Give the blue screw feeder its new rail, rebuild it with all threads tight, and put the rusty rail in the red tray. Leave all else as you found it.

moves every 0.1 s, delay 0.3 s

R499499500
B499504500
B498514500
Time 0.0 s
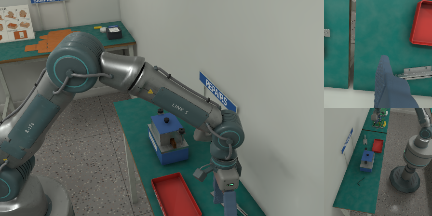C531 R537672405500600500484500599090e453561406

R498498502 B495527500
B493539500
B491549500
B490557500
B489560499
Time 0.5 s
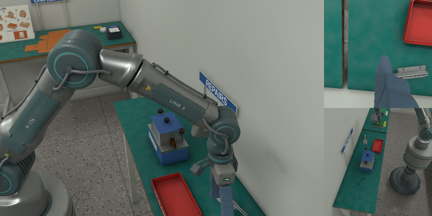C531 R533672415500600500484500599090e449561417

B489560499
B490556500
B491550500
B493541500
B495529500
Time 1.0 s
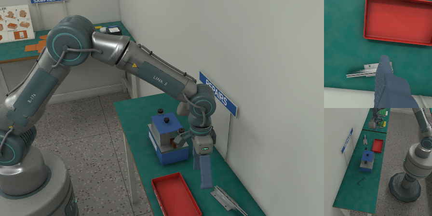C531 R523672446500600500485500599090e439561447

B497516500
hold
hold
hold
hold
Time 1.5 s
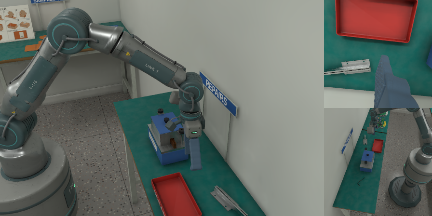C531 R518672459500600500485500599090e434561460

hold
R498499523501485500491
R498499544503471501482
R497499554503465502500
R497499553503465502474
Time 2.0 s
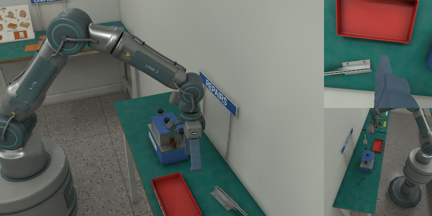C531 R518672465500600501470499595090e434561461

R497499553503465502500
R497498552503466502491
R497499551503466503500
R497499551502466503492
R497499551501466503500
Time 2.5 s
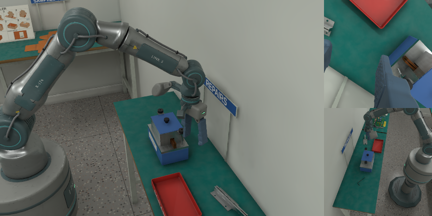C531 R518672491494600504421493562053e437565473

R497499551501465503491
R497501550501465504500
R497506548501467504494
R498518541500472503500
R498530532500478501500
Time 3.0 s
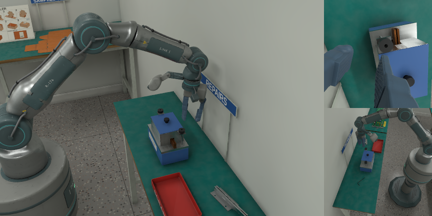C531 R517672519486599499401486500036e442574488

R498540517501488500500
R499541504501496500500
R500525498
R499507498
hold
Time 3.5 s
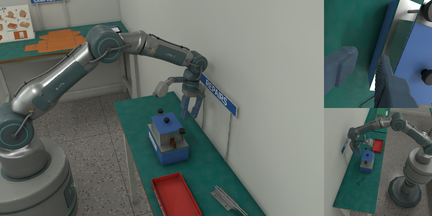C531 R516690533484598494407483467030e448587499

hold
R500499499
hold
R499504498
R499514498
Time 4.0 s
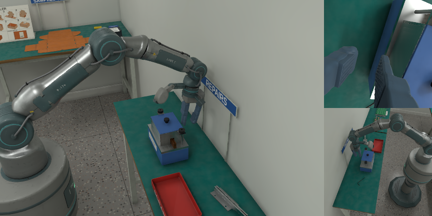C531 R517692533484599494407483467030e449588499

R499523498
R499525498
R498523497
R496518496
R496512497
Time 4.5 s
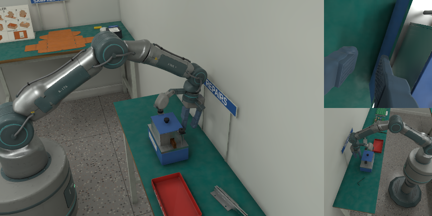C531 R517701533484599494407483467030e451592500

R497505498
hold
R499498499
hold
hold
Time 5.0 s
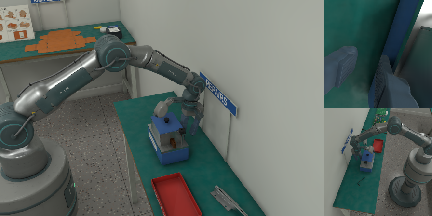C531 R515707532484599494407483467030e452594500

R499498499
R499497498
R498497498
hold
R499498499
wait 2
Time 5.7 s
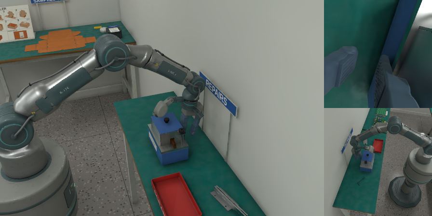C531 R515706532484599494407483467030e452594500

R497499498
R494499498
R492499497
R490499496
R487499495
R485499494
R483500493
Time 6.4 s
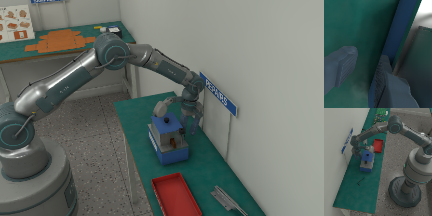C531 R515706532486599495407485467030e451592500

R482502493
R481504493
R485501495
R486500495
R485501494
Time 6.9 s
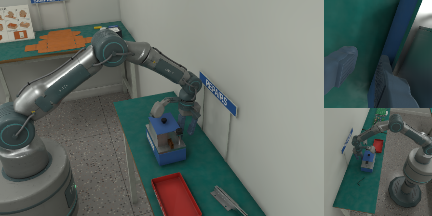C531 R512706531486599495407485467030e449588499

R483502494
hold
hold
hold
R494497497
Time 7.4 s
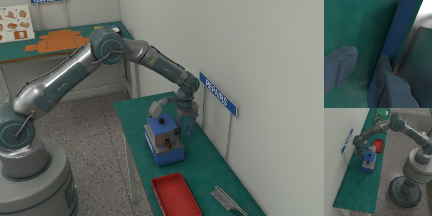C531 R509706530486599495407485467030e448586499

R498489499
R502478500
R503464501
R503458500
R502455500
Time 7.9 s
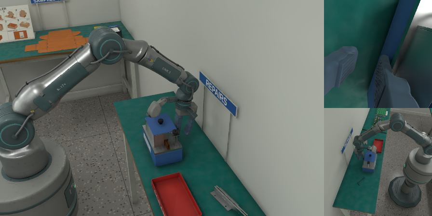C531 R509702530485599494407484467030e447586498

R501457500
R500472499
hold
R499499499
hold
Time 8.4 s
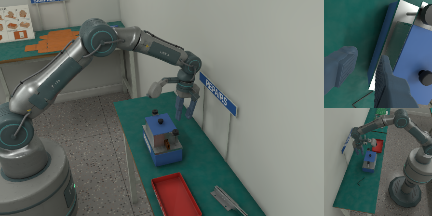C531 R510681531484599494407483467030e443578496

R497497499500503499500
R486492497500513497500
R474486494501525495503
R468483493501530494500
R469483493500531493500
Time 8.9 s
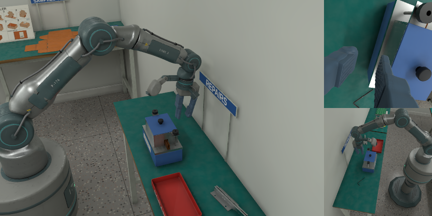C531 R509681530485599495404485475030e440575495

R470484493499530494500
R471487493499529494500
R477501494499523496500
R484514496499515498500
R492513498500508499500
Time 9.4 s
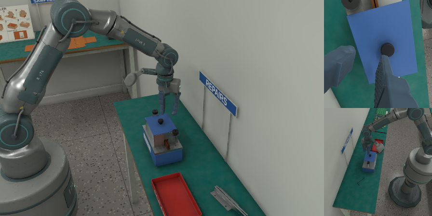C531 R492673527498600500405498531033e422557489

R497504498
hold
hold
R499506499500499500500
R499513499
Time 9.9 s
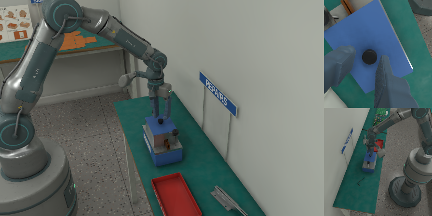C531 R488677526500600500411500545033e420556489

R500515499500499500500
R500512499500499500492
R500506498500500500500
R500501498
R500499498
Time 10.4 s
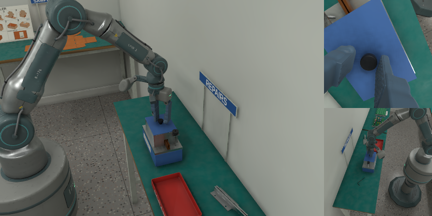C531 R488683526500600500410500544033e423559490

R500499499500500500491
hold
hold
hold
hold
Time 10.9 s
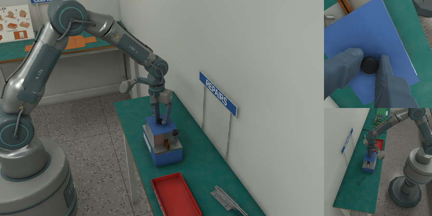C531 R488684526500600500410500544022e424559490

R499499499500500499490
hold
hold
R500482499
R502466502
R513466513500500500500
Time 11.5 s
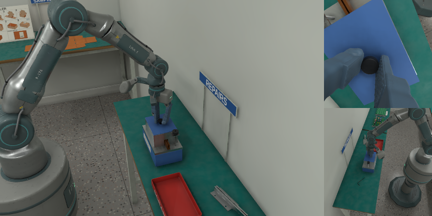C531 R488684526500600500410500544022e424559490

R525478526
R535490535500500501500
R536497538
R535502537501500500500
R534506535
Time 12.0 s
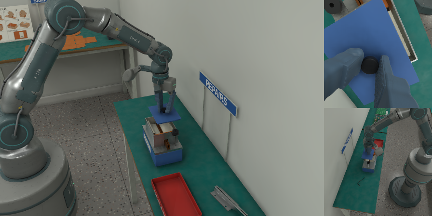C531 R497671534499600499410500544022e427562494

R530519531
R524533525
R514544514501500499500
R506550505
R501551500
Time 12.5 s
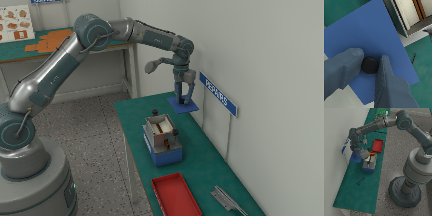C531 R516680554498600499410498544022e442584506

R499552498
R499550498
R499544498
R499525499
R499507499
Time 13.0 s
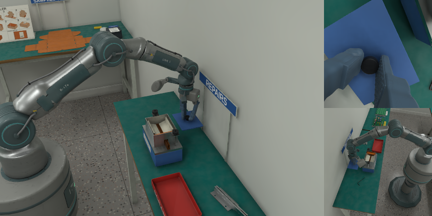C531 R518706556498600500410498544022e448598510

hold
hold
hold
R499498498
R499499498501500500500
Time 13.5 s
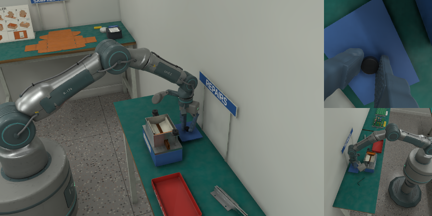C531 R518716556498600500410499544022e450602511

R499500498
R499501499
R499501499
R499501499
R499501499
R499502499
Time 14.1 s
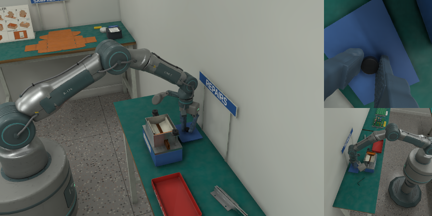C531 R518717555498600501410498544022e450602511

R499498499
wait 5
R499498499500500500512
hold
hold
hold
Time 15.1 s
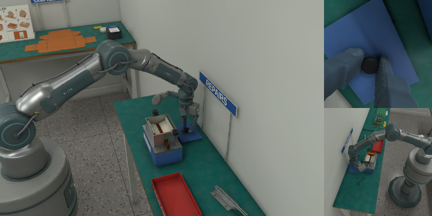C531 R518717556498600501410498544022e450603511

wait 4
R499498499
R498495499
R498483499
R498470499
R499458499
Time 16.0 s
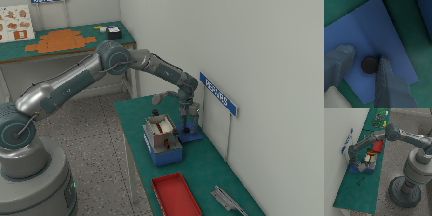C531 R518717556498600501410498544034e450602511

R499450499
R499447496500501500500
R497448492500502500500
R494453482500505500500
R491459471500509500500
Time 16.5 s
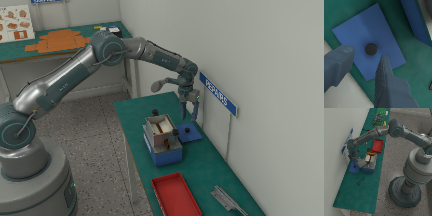C531 R518695555499600501411498545034e445590508

R488470460499513500500
R486481453499515500500
R485488450499515500500
R485491449500515500500
R485492449500516500500
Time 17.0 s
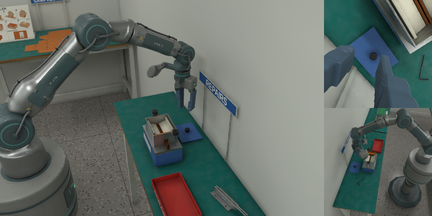C531 R513676539500600501421499561034e436572496

R486495451499515500500
R488507461499512500500
R492519474499508500500
R496516487
R498505496
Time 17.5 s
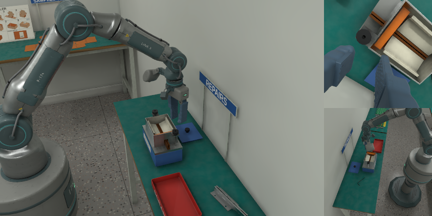C531 R505675513501600501440499580034e429560483

hold
hold
R499505500
R499511500500501501500
R499513499
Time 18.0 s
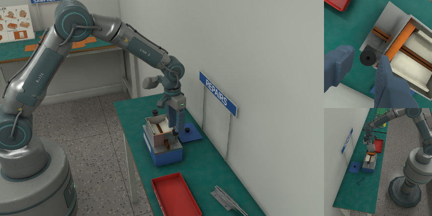C531 R504679510500600500442500582034e430561483

R500511499500500500500
R499506499
hold
hold
R500499498500500499494
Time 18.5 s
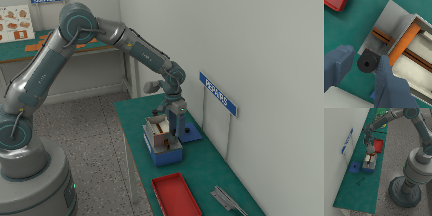C531 R504685510499600500443500582034e433563484

R501499497500500499466
R500499498
hold
hold
R498498500500496500500
R497498498500476500500
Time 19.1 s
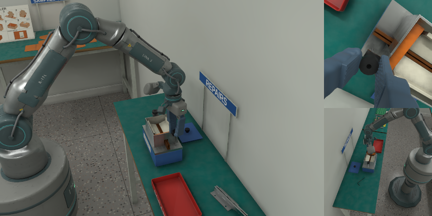C531 R505685509500600500443500582024e433563483

R496498496500454500500
R496498495499444500500
R496498494499442500500
R498498494499442500500
R499498494500442500500
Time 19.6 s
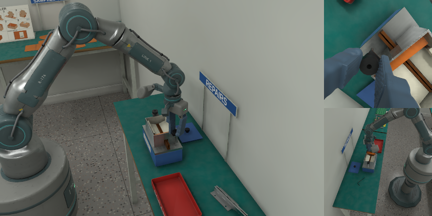C531 R504685508500600501412500547023e432563482

R500498494500443500500
R501498495500443499500
R502498495500442499500
R503498496500442499500
R504498497500443499500
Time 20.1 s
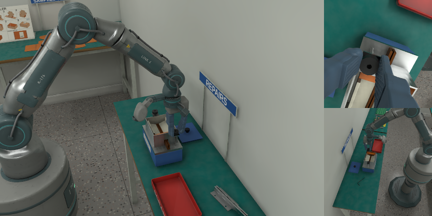C531 R504685505499600500418500443023e432562481

R504498498500447499500
R502498499500467499500
R500498499500488499500
hold
hold
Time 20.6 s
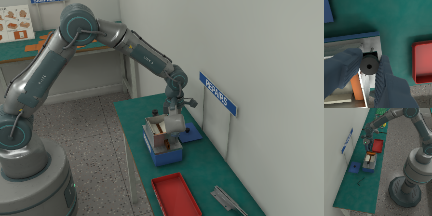C531 R507685504499600500506500400023e434563481

R499498498501500500510
R498498497501504500508
R496498497500524500500
R493498498500545500500
R493499502500554500500
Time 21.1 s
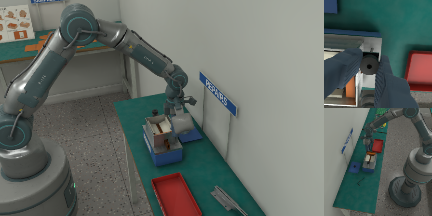C531 R507685504500600500510500401023e434563481

R493499503500555500500
R494499504500555500500
R495499505500555500500
R496498506500554500500
R497498506500554500500
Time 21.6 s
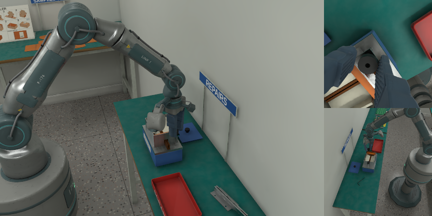C531 R504685504500600500431500428031e432562481

R499499506500555500500
R500499506500555500500
R502499506500555500500
R503499505500555500500
R504499504501554500500
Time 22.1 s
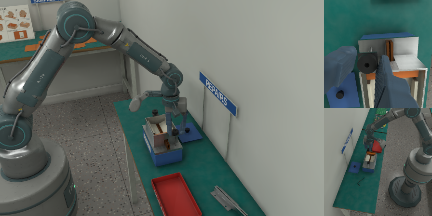C531 R503685508500600499403500524031e432562483

R505499503501554499500
R505499501500555499500
R506498500500555500500
R506498499500554500500
R505499498500554499500
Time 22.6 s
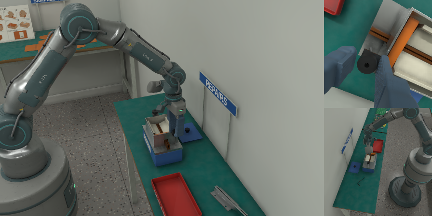C531 R505685510500600500472500596031e433564484

R505499496500555499500
R505498495500555499500
R504499494500555499500
R502499494500554499500
R500498493500554500500
